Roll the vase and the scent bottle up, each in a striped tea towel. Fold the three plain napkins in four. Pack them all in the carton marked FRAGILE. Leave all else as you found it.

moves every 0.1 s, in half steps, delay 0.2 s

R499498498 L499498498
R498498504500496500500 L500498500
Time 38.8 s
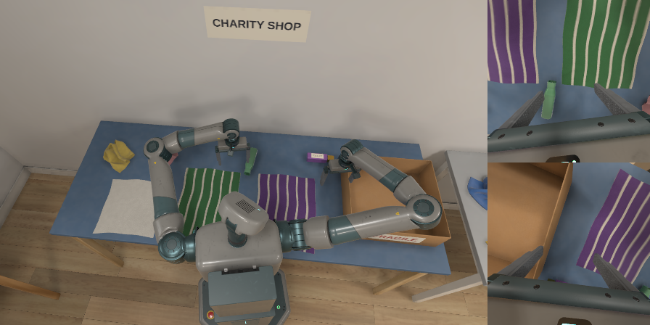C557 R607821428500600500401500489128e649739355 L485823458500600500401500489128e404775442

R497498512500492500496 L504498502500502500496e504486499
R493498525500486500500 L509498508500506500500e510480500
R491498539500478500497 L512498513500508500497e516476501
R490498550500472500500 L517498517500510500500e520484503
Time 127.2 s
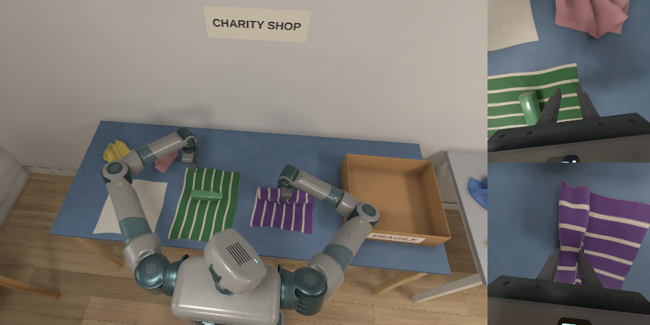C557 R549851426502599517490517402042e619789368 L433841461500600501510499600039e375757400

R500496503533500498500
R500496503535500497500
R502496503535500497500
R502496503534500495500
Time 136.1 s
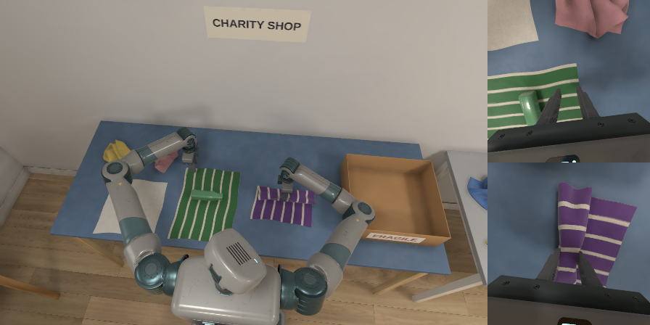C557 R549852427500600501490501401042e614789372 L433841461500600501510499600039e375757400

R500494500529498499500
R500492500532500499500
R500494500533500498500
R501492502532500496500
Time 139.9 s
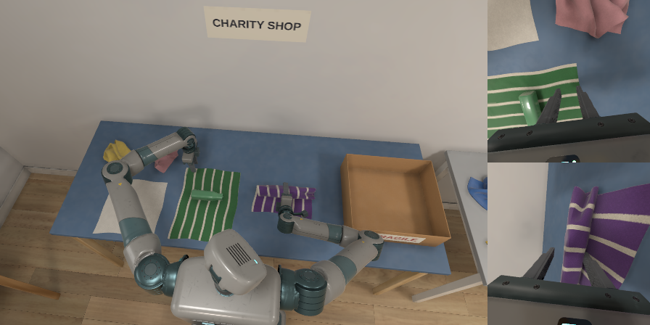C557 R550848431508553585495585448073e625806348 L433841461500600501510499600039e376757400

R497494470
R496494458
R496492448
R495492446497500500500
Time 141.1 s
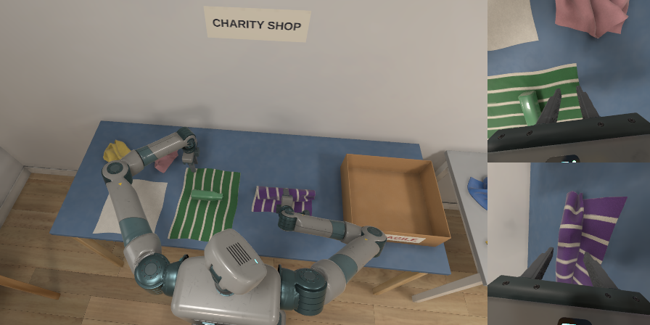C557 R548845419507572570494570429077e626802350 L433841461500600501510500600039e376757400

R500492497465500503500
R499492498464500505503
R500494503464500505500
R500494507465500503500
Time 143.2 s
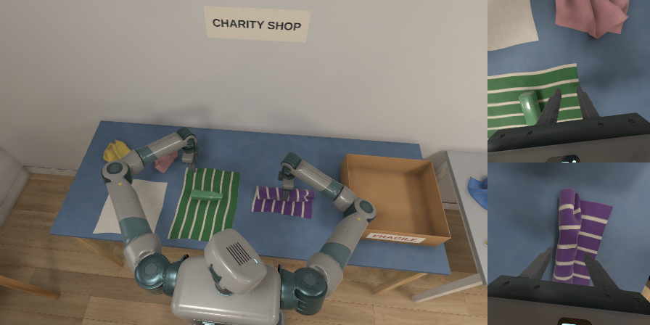C557 R549843427500600500491500400080e614786373 L433841461500600501510499600039e375757400

R500534503
R501528502
R500520500
R499510498
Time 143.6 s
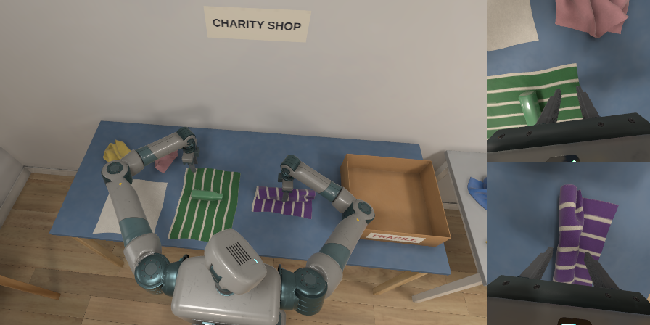C557 R549850428500600500491500400080e613790372 L433841461500600501510499600039e375757400

R500504497
hold
hold
hold
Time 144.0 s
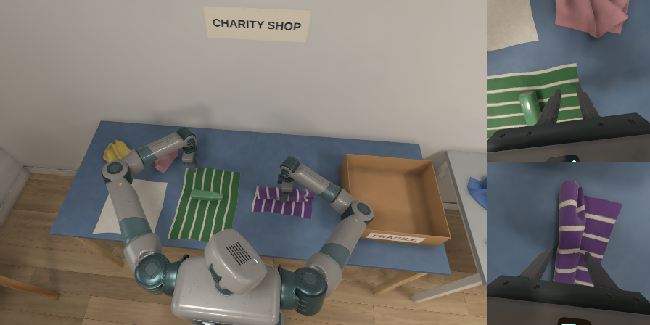C557 R549852428500600500491500400080e613790372 L433841461500600501510499600039e375757400

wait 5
R500498497500502500495
hold
hold
R500498497500500500495
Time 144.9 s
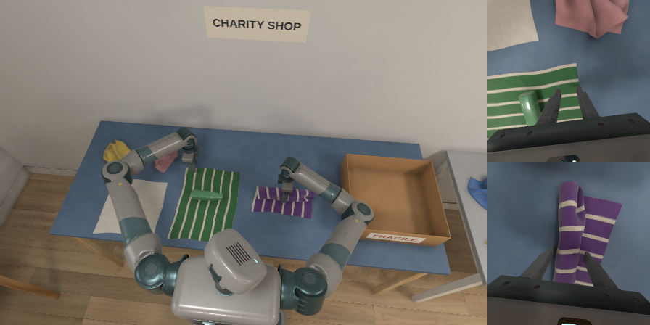C557 R549852428500600500490500401075e613791372 L433841461500600501510499600039e375757400

hold
R499498498502500499495
hold
R499498498500500500495
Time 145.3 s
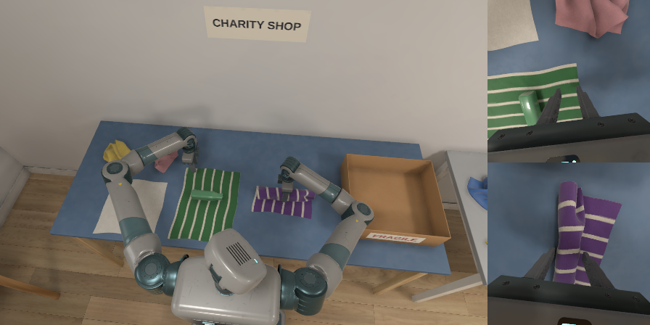C557 R549852428500600500490500401065e613791372 L433841461500600501510499600039e375757400

hold
R500498497500500500495
hold
R500498497500500500495
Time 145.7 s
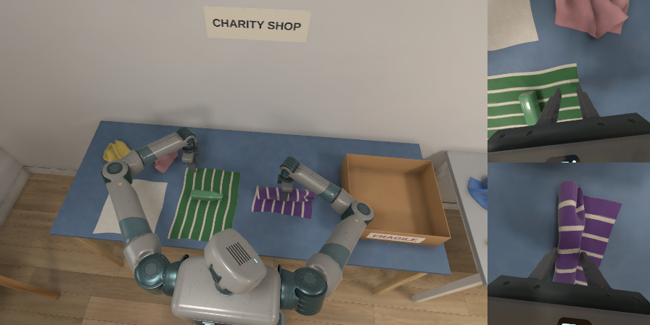C557 R549852428500600500490500401055e613791372 L433841461500600501510499600039e375757400

hold
R502498499500500500495
hold
R500498497500500500495
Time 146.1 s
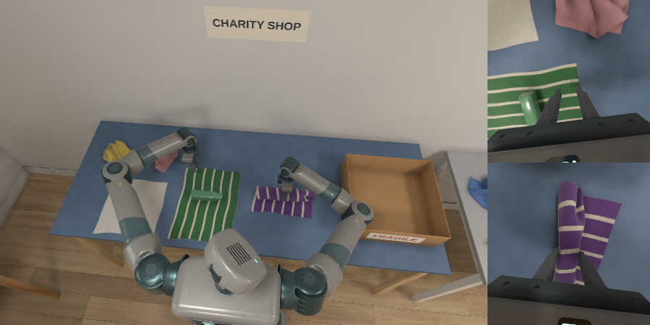C557 R549852428500600500490500401045e613791372 L433841461500600501510499600039e375757400

hold
hold
hold
R499498498501500502495
hold
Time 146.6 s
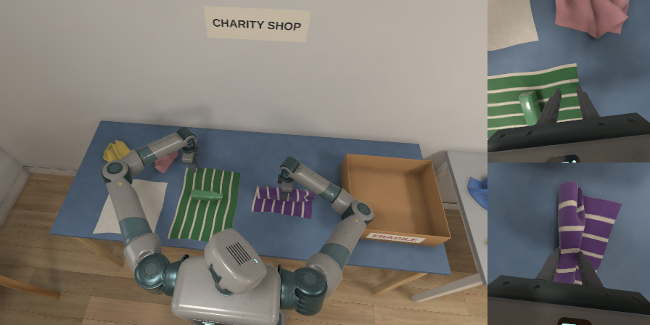C557 R549852428500600500490500401044e613791372 L433841461500600501510499600039e375757400

hold
hold
R500498497504500499500
R502496499510500497500
R502494499519498499500
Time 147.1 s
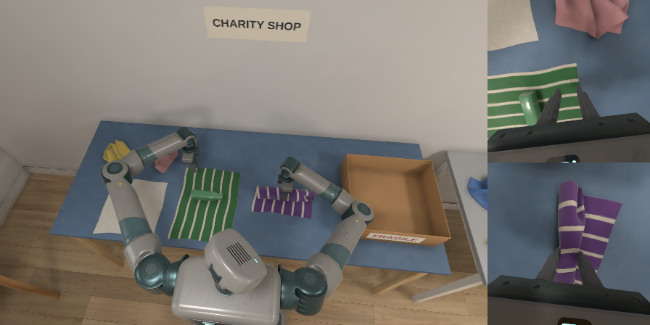C557 R549852428500600500490500401043e613791372 L433841461500600501510499600039e375757400

R500494500525498497500
R500494500529500499500
R501494502532500496500
R501494502533500498500
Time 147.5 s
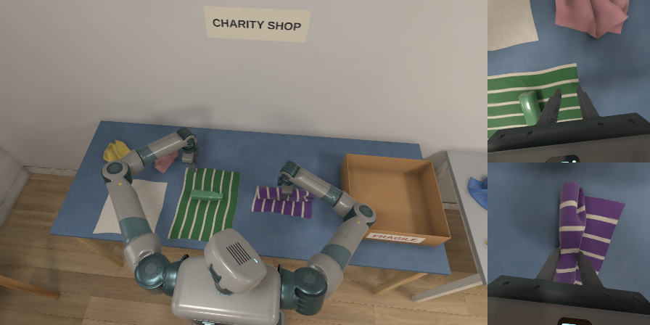C557 R549851428501599510491510401043e616791370 L433841461500600501510500600039e375757400

R501494502532500496500
R500494503533500498500
R501494502533500498500e517510475
R500496500535500497500
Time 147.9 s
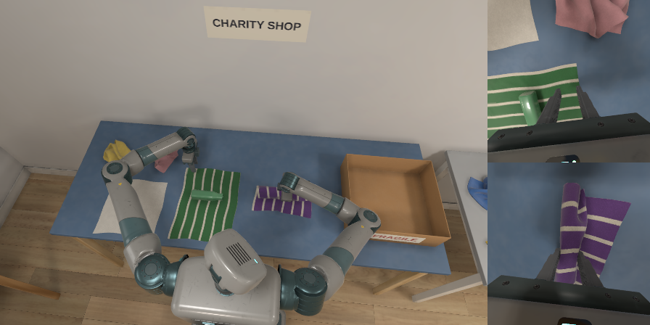C557 R549850429504595532491533406044e620794364 L433841461500600501510499600039e375757400

R500496500534500495500
R500498500532500496500
R500498503532500496500
R500500503533500498500
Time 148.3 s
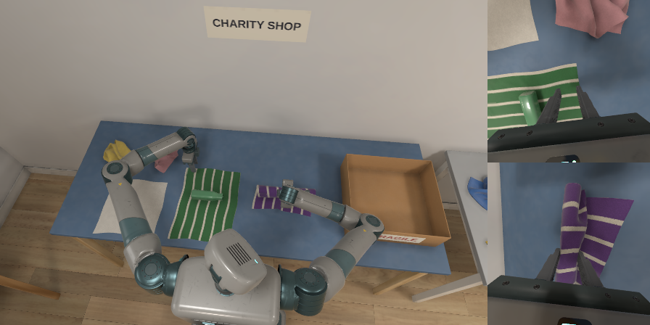C557 R549850429506585552492552415044e623797359 L433841461500600501510499600039e376757400

R501500502535500497500
R501502502535500497500
R500502500532500496500
R501502502532500496500
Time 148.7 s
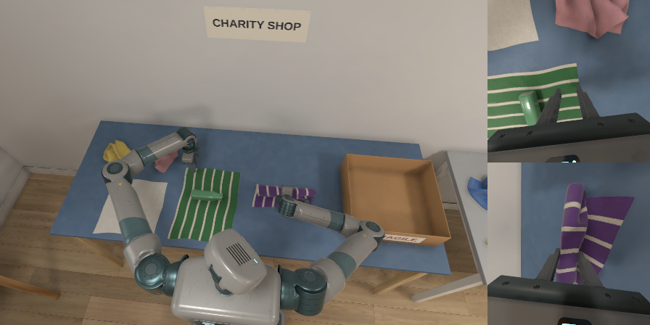C557 R549850430507574566493567426044e624801354 L433841461500600501510499600039e376757400

R501502502529500496500
R500502500523500498500
R499502498516500498500
R499502498509500498500
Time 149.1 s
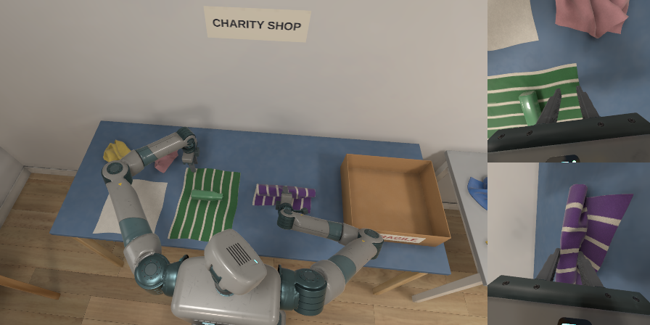C557 R549850430508558581495582443043e624808348 L433841461500600501510499600039e376757400

hold
hold
hold
R501498502500500500510
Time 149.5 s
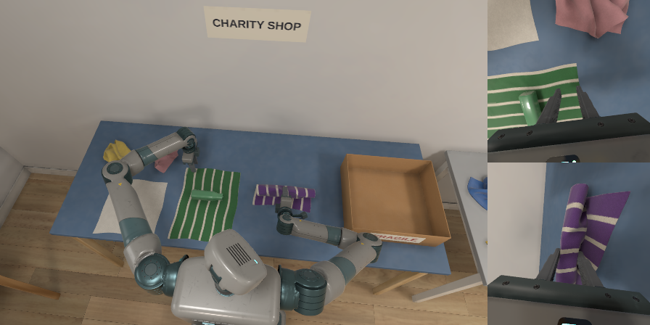C557 R549850430509553585495585447043e624810346 L433841461500600501510499600039e376757400

R502496503500500500518
R502492506
R502494506498500501513
R502488509
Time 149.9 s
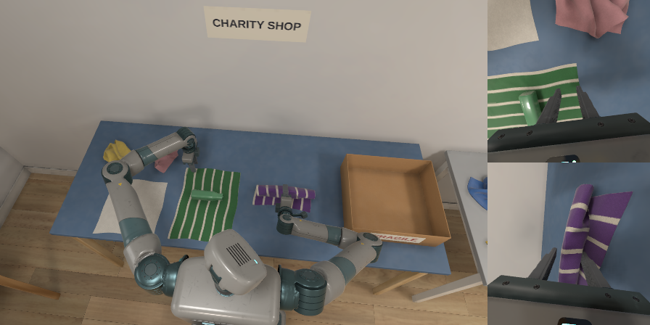C557 R549849431509552585495585448061e624809347 L433841461500600501510499600039e376757400

R502494506
R500494497
R499494486
R497494470
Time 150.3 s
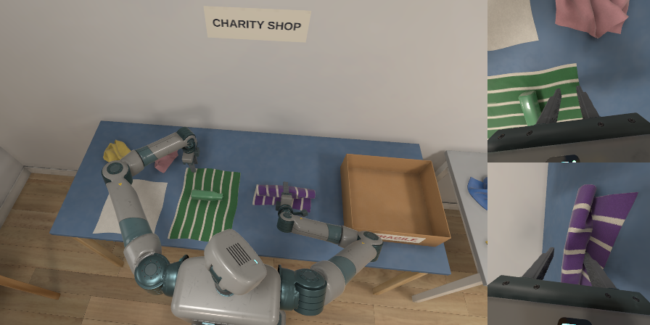C557 R550848432508553584495585447074e624808347 L433841462500600500510500600039e376757400

R496492458e504500492
R494492448
R494492445499500498500
R496494458490500500500
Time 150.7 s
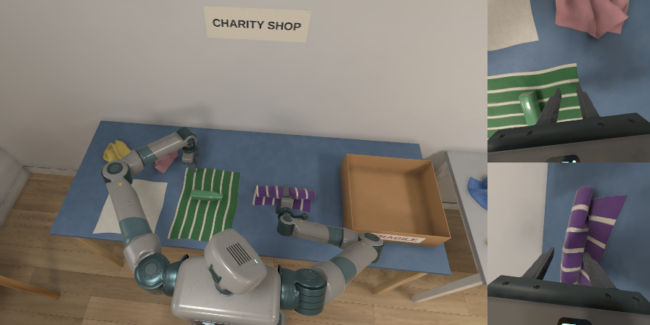C557 R549846425508553584495585447074e625809346 L433841461500600501510499600039e376757400

R498496477478500501503
R501494492472500503500
R499492496468500504500
R499492496465500503500
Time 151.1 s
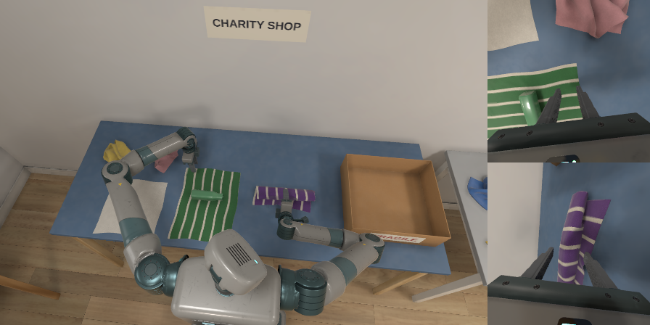C557 R548846420508561579494579439077e625807347 L433841461500600501510499600039e376757400

R499490496464500505503
R500490497464500505500
R502490499465500503500
R500492500465500503500
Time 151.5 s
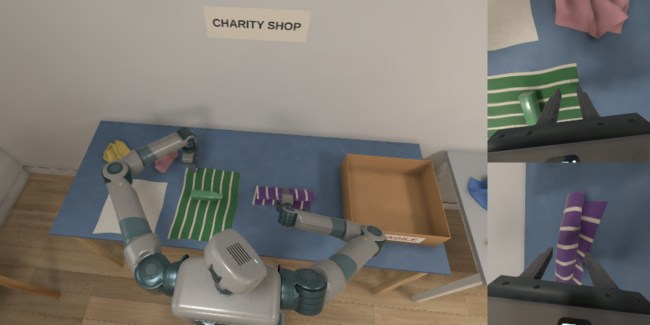C557 R549845420506575565493566425080e625802351 L433841461500600501510499600039e376757400

R500494500465500503500e492464536
R500494503465500503500
R502492506465500503500
R500494510464500505500
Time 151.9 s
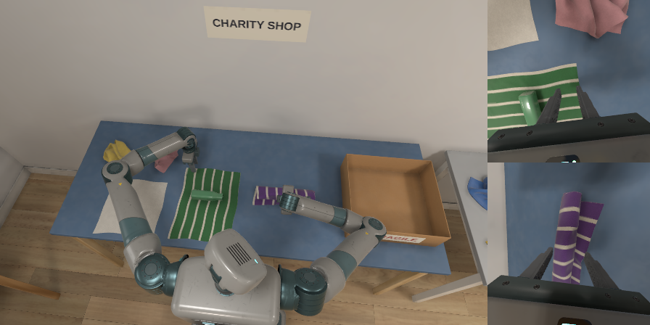C557 R549844420505589545492545411080e624794359 L433841461500600501510499600039e376757400

R501494514464500505500
R502494516466500505500
R501494519466500505500
R501494519468500504500
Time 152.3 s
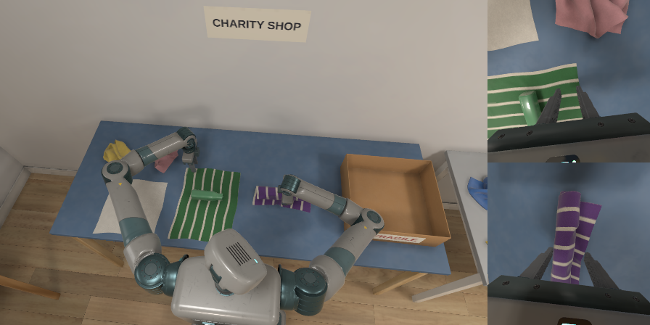C557 R549843423502597523491523403080e620790365 L433841461500600501510499600039e376757400

R503494520470500503500
R502496516477500502500
R501496512484500502500
R499496506491500502500
